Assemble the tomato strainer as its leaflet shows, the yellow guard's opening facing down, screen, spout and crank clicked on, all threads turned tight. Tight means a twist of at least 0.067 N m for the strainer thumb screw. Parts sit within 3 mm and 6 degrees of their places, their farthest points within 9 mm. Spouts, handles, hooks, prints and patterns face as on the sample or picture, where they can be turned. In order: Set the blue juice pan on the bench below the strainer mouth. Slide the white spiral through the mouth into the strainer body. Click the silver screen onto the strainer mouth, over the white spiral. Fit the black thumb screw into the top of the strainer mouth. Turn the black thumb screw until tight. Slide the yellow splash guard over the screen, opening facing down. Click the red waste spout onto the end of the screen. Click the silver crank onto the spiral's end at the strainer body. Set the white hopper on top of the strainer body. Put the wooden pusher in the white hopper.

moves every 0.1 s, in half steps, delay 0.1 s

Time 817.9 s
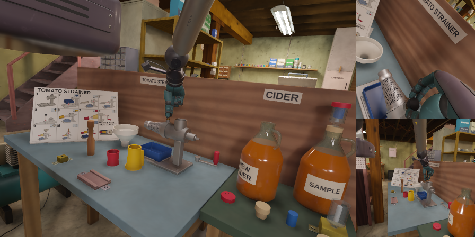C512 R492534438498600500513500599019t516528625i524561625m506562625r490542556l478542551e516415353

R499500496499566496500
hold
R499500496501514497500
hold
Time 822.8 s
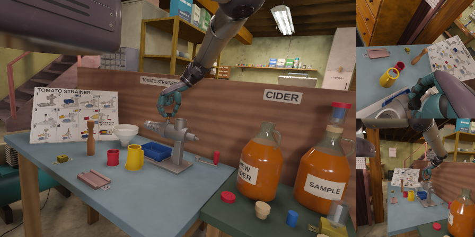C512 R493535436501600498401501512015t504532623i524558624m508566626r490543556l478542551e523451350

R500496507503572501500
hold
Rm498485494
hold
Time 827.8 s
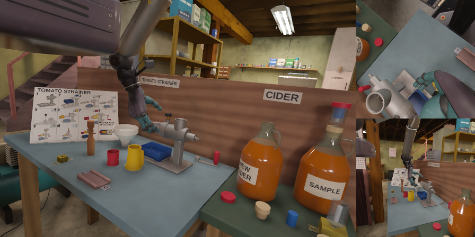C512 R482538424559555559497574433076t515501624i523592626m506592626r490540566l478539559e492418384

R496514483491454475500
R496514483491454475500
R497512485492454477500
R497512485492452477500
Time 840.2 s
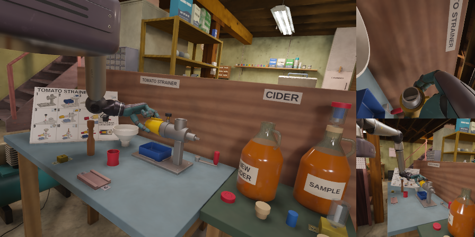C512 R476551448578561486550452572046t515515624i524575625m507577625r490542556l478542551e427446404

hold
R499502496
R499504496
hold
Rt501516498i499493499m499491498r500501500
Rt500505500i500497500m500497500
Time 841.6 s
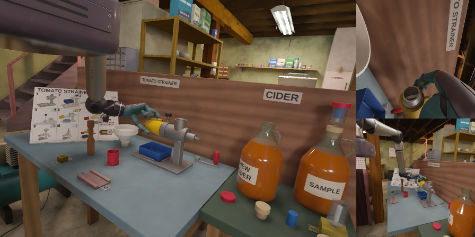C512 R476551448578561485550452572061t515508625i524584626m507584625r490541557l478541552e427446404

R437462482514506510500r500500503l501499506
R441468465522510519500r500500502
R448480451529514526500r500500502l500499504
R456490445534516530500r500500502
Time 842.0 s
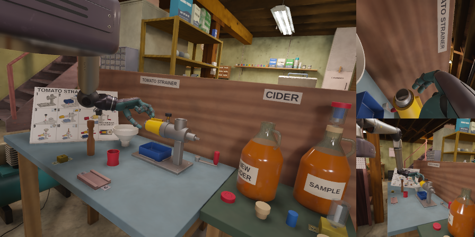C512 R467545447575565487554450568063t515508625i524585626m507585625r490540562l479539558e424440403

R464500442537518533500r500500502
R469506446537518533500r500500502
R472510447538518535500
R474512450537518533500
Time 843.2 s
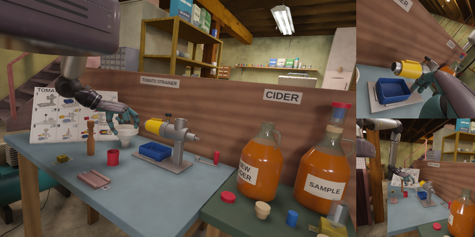C512 R452551427532592521591464520063t515508625i524586626m507585625r490540566l478539560e428428402

R479532454537518533500
R477536455538518535500
R476540453539516534500
R475548452539516534500
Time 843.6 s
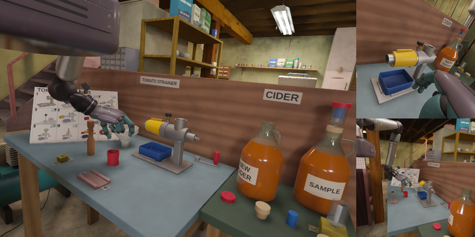C512 R448555421518591537597478506063t515508625i524586626m507585625r490540566l478539560e429431403

R474556450535516532500
R477560465529514526500
R482560481520510520500
R490546492
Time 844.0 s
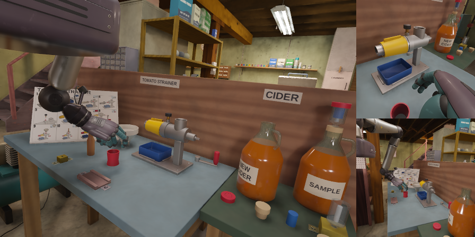C512 R444563415507584553600495495063t515508625i524586626m507585625r490540566l478539560e428440404

hold
R498512497
hold
hold
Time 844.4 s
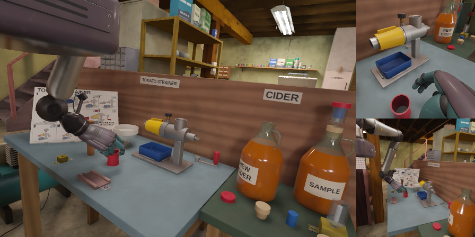C512 R443568415504582557600500492063t515508625i524586626m507585625r490540566l478539560e428446404

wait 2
R500516507
R502530518t500504500i499496500m500495500
R503544527
R502550532t500504500i500496500m500495500
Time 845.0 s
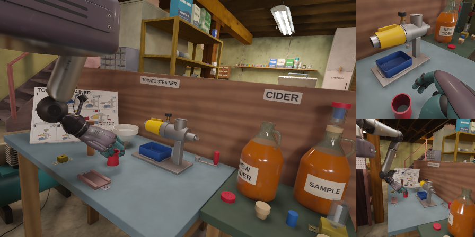C512 R443570416504582557600500493061t515509625i524585626m507584625r490540566l478539560e428447404

R504550531t500504500i500496500m500497500
R503546529t500504500i500498500
R502532518t501515498i499493499m500492498r500500498l501501498
Rt500504499i500497499m500497499r499500500l501500500
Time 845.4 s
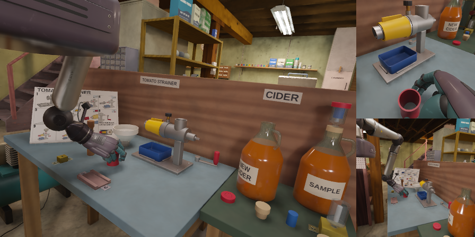C512 R443578421504582557600500492050t515514625i524580626m506579625r490540566l478539560e428453404

Rt500497500i500501500m500502500r500500501
Rt499496501i501496501m500502501l500500501
Ri500496501m500501501
Rt499500500i500495500m500500501
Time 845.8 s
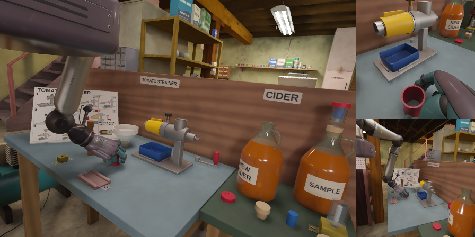C512 R443580422504582557600500493046t515517624i524577625m507578625r490540566l479539560e429455404

Rt500499500i500493500m500501500
hold
Ri500494500
Rt501509499i499496499m500496499
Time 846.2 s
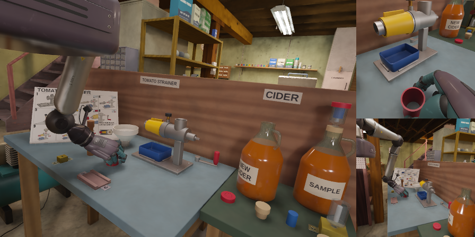C512 R443580422504582557600500493043t515516625i524569626m507578625r490540566l479539560e429455404

Rt502526494i498489496m499488497r500500498l500500498
Rt504541486i498482493m499481494r500500497
Rt505540484i497476491m499483494r500500497l501500497
Rt505537487i497474491r500500497
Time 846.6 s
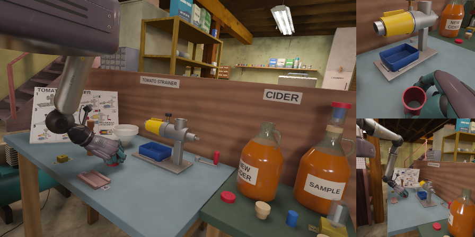C512 R443580422504582557600500493033t514522624i524569626m506571624r490540564l479539558e429455404

Rt505528492i497478494m500488497r500500497l501501497
Rt505527492r500500497
Rt505529491i496480494m500489497r500500497l500500498
Rr500500497l500500498
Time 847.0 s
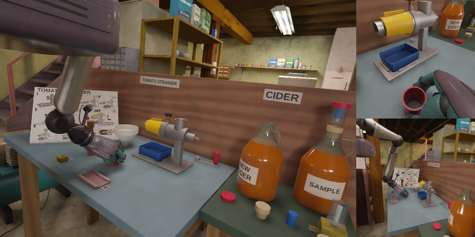C512 R443580422504582557600500493033t514522624i525568626m506571624r490540561l479540555e429455404

hold
Rt505529491r500501498l500501498
R499498496
R499484484
R498466475r499501499l500501499
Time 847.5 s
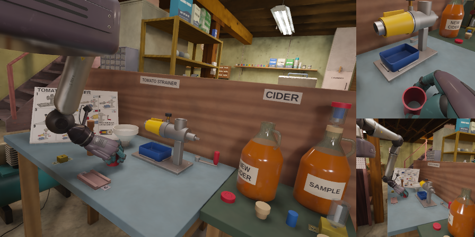C512 R443580422504582557600500493033t514522624i524569626m506571624r491541557l479541552e429455404

R502448477495498496500
R504438488487496492500
R509442511478490486500t505529491r500502499
R513454530468486481500
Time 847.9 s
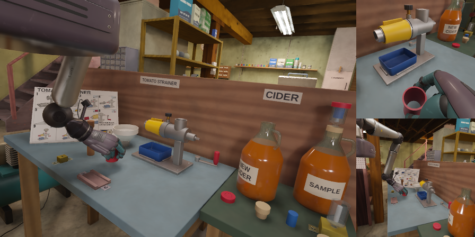C512 R444573420505583555600498494033t514522624i524569626m506571624r490541556l478542551e429449405

R514466543463484477500
R513472549462484475500
R512476547462482475500
R510480544459482474500
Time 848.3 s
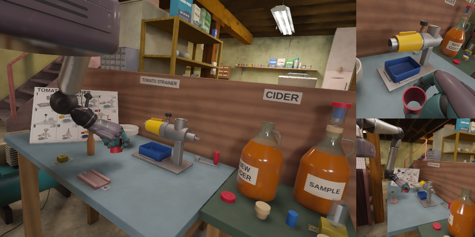C512 R446567425511591540599487503033t514521624i524569626m506571624r490543556l478542551e430440404

R509482542459482474500
R509484542459482474500
R508484541461482473500
R509484539461482473500
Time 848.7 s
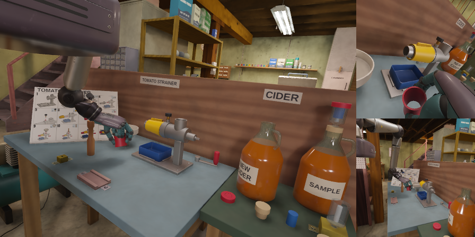C512 R448564432521595522596475516033t514521624i524569626m506571624r490543556l478542551e430437404

R508486538461482473500
R507486536459482474500
R507486536459482474500
R507486536459482474500
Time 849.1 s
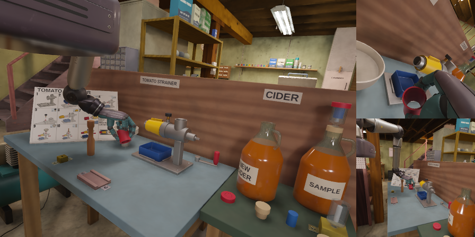C512 R450561438533594504589467531033t514521624i524569626m506571624r490543556l478542551e429438404

R507486536460482476500
R508488538462482475500
R508488538462482475500
R508488538461482473500
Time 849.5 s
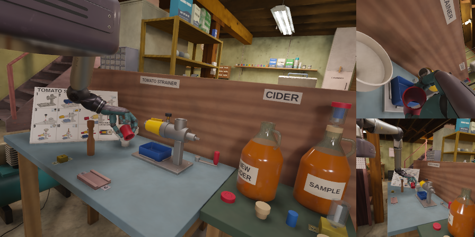C512 R451559443546588488581464547033t514521624i524569626m506570624r490543556l478542551e428441404

R509486539461482473500
R509486539459482474500t506531490i497478492m499488496
R510486541459482474500t506530491i498479493m499489496
R512484543459482474500t505531490i498478492
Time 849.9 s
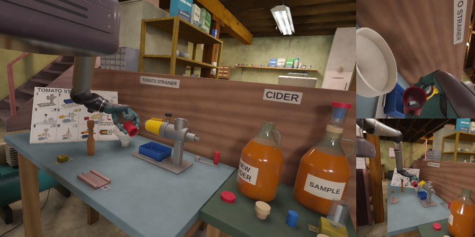C512 R453556450560576475570465562033t515521624i523569626m506570624r490543556l478542551e426446404

R517482547462482475500t504530491i497479493
R523480545463482477500t504529491m500490497
R533482528471486481500
R540486510480490487500
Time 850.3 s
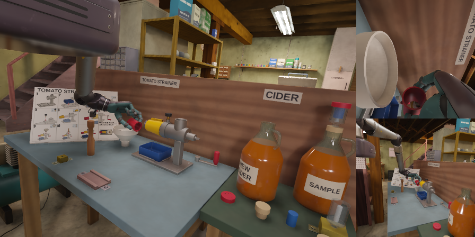C512 R456553457572561467559471575033t516521624i523569626m506570624r490543556l478542551e425453404

R536492496
hold
hold
Rt502530491i498479493m500491497
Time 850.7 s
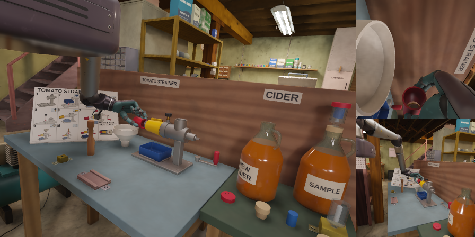C512 R462551459576554464555475580033t516521624i523569626m506570624r490543556l478542551e426453404

hold
hold
R509500489499498498500
R517500482497496495500
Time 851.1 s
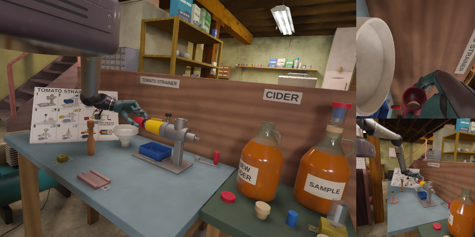C512 R462551459577554465555475580033t514521624i524568626m506570624r490543556l478542551e426453404

R527498475e513514501
R532498472
R534498472
R534500472
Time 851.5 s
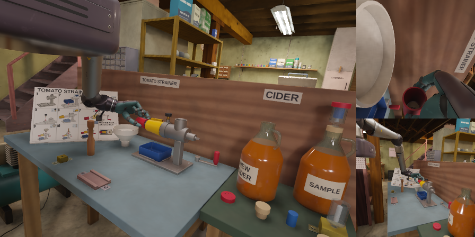C512 R465551456578551465553475581033t514521624i524568626m506570624r490543556l478542551e427452404

R536500471t504532490m500489496
R541500468t504536488i497477492m499487495
R539500469t503540484m499485494
R538502470t503541483i496475491
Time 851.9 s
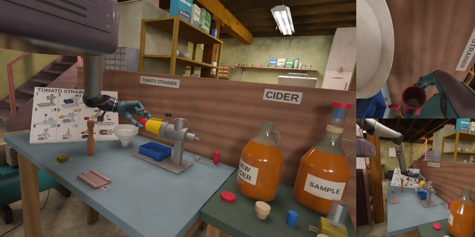C512 R467551455578552467552475582033t517521624i524568626m507570624r490543556l478542551e428449404

hold
Ri496475491
hold
hold
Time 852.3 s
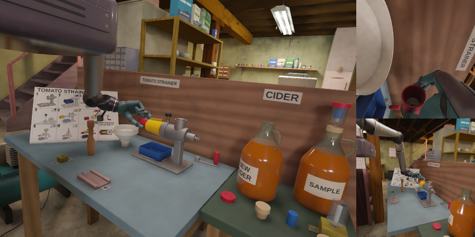C512 R468551454578553467551475583032t519522624i525569626m507571623r490543556l478542551e428447405

R522504483
R511502491
R499502498
R491502501
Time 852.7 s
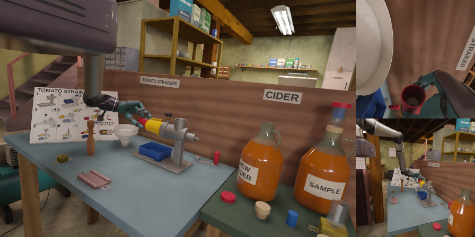C512 R468551454578553467551475582032t519522624i526569626m507570623r490543556l478542551e428448405

R491502501
hold
hold
hold
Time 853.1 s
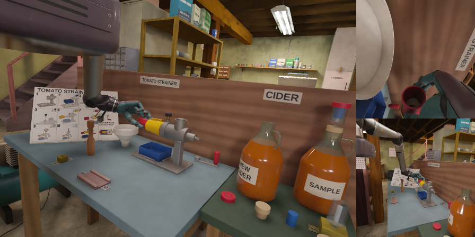C512 R467551455578552465552475581033t517522624i525569626m506570624r490543556l478542551e428450404

hold
R502500496
R504500495t503532490i497481494m500488496
Rt501511498i499493499m500496499
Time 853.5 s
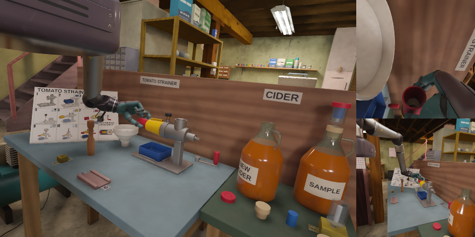C512 R467551455579551465552475581033t516522624i525569626m506570624r490543556l478542551e428451404

Rt500499500i500501500m500501500
R501500494t500497500i500503500m500503500
Ri500504500m500504500
hold
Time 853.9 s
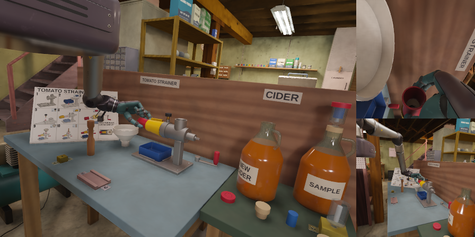C512 R467551455578551465552475581037t516519624i525571626m506572624r490543556l478542551e428451404

R497498495t500494500i500509500m500506501r500499502l500499501
R482488502t500495500i499507499m500503501r500498504l501498503
R468474509t499502500i499500499m500498501r500499503l501498506
R467452512503492505500r500499506l500500504
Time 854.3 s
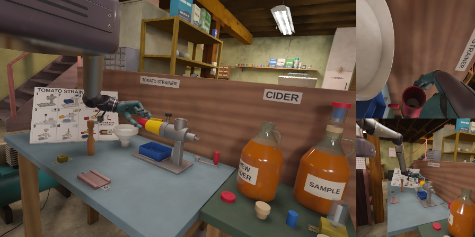C512 R466551455578551465552475581049t516514624i525579626m507578625r490542558l478541552e427450404

R480434506505484511500l500500502
R508424494509474518500i500498500r500500504l500500502
R534424482511468524500r500500502e545374492
R551428476510462529500m500501500r500500502l500500502e558368483
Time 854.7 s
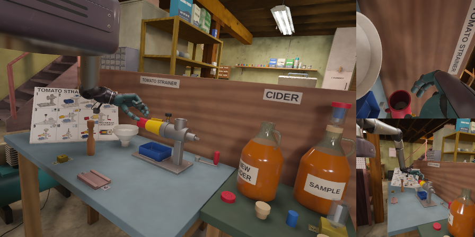C512 R463542457578555472548475584041t515519624i524575625m506574625r490541564l478540557e427439404

R559432470507460532500
R563436468503460534500
R568440465500460533500
R572448464498458533500l501499501
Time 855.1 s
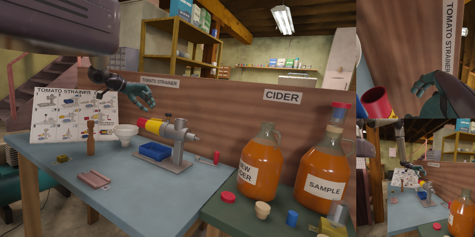C512 R471532455573568491533478592041t515519624i524574625m507575625r490541565l478540559e435417400

R581454463494458530500
R592464461490456528500
R604474457485456524500
R617490451482458519500
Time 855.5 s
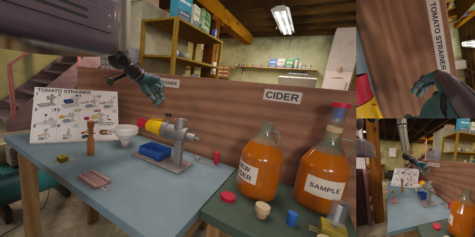C512 R483524452561579505514483598041t515519624i524574625m507575625r490541566l479539560e449400392

R629508448479458512500
R633530448483462504500e668530453
R633550448486464497500e666558457
R625572450493466493500e664588461
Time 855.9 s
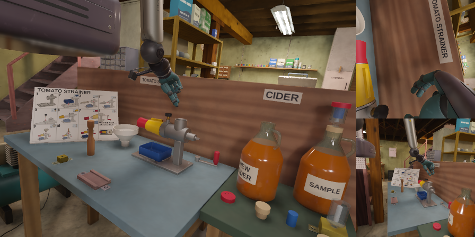C512 R501524445553584509493494600041t515519624i524574625m507575625r490541566l479539560e471395382

R619588455497468492500
R607604458498468494500
R597614462501470497500
R590618466498472501500
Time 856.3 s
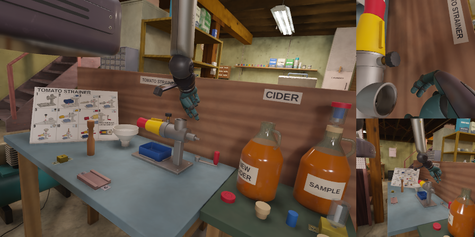C512 R520536439554583515476498597041t515519624i524574625m507575625r490541566l479539560e494406375

R585618470498476504500
R574606477495482503500
R558588486497488502500
R534558494
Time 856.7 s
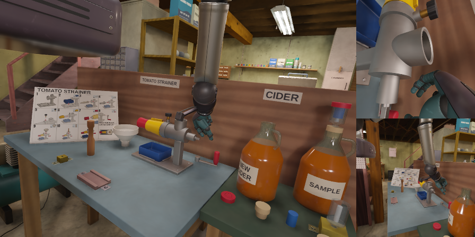C512 R534554434550584520463500593041t515519624i524574625m507575625r490541566l479539560e512425366

R513532498
hold
hold
hold
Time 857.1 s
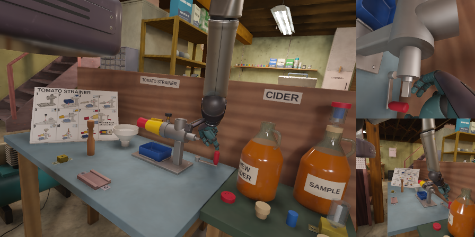C512 R540562434550584521461501592041t515519624i524574625m507575625r490541566l479539560e516433363

hold
R498514504
R504530507501498502500t500504500i500495500m500495500
R511546512
R516552513503498501500t500504500
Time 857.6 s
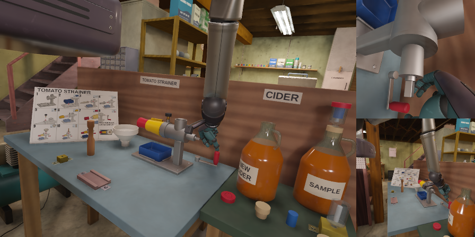C512 R540563434550584521460501592039t515520624i524573625m507574625r490541566l479539560e517435363

R518550512t500507499i499497499m500497499l500500499
R516544509t500501500i499500500m500499500l500501500
R508530504t500506499i499497500m500497499l500500499
R500516500501500502500t500498501i500501501m500501501l500500501
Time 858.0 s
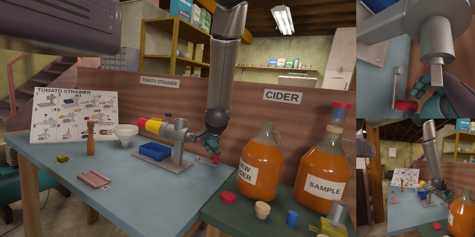C512 R544571437549584522460500592028t515526624i523569625m506569625r490541566l479539559e518445361

hold
Rt500502501i501496500m500496501
Rt500505500i501494500
Rt500506500i500494500m500494500
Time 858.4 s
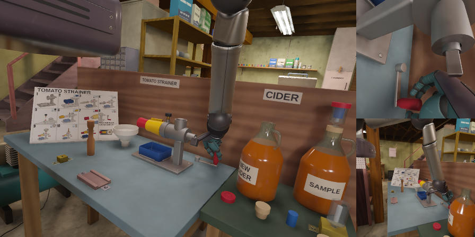C512 R546573437549584522460500592028t515525625i523568626m506568626r490541566l479539560e519448360

Rt500505500i500494500m500494500
Rt500505500i500494500m500494500
Rt500501499i500498499m500498499
Rt501513496i499494498m499494497r500500499l500500498
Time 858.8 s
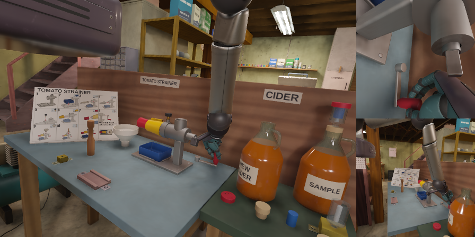C512 R546573437549584522460500592017t515529625i524562626m507561626r490541566l479539560e519448360

R489500498t503525491i498489496m499490495r500500497l501500497
Rt504533486i497485494m499486493
Rt504531487r500500497l501501497
Ri497484494m499485493r500500497
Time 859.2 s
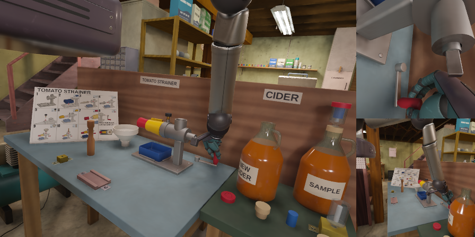C512 R546573437549584522460500592014t515532624i524561625m506561625r490541563l479539557e519448360

Rl500500498
Rm500485493r500500497l500500498
hold
Ri496484494r500501497l500501498
R489496498
R488476496e500508500
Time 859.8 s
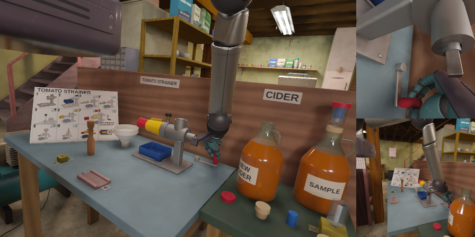C512 R545573437549585522460499592014t515532624i524561625m506560625r490541558l479540553e519448360

R487450494t503530487r499501498l500501498
R483418485
R479394476
R476378463500500500500
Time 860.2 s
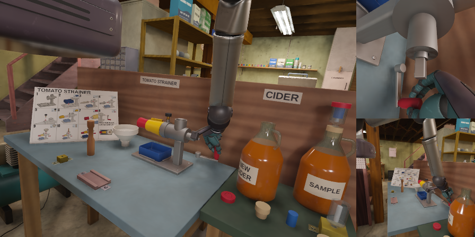C512 R545566436549584522460499592014t515532624i523561626m506560625r490542556l478541551e519442359

R474370457e495398470
R472366451e491394461
R471364449e486396454
R468366444e480398448
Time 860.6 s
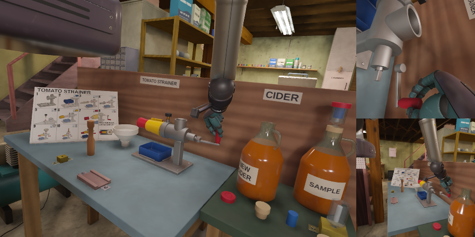C512 R542545430549584522461500592014t515532624i523561626m506560625r490542556l478542551e517421355

R466370438500502500500e476402442
R459384424e472410437
R454402408e472422437
R445442392e478446449
